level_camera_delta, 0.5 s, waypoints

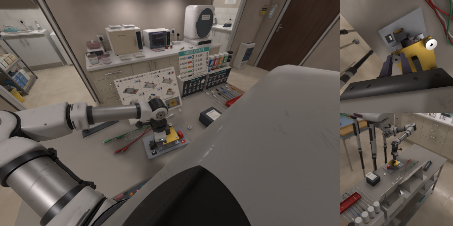R -47 502 310, 0 100 1, -19 -1 98, 23. Base. Camera 594, 0 69 72, 100 0 0

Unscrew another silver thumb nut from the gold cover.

R501500499500552500515 B500500500
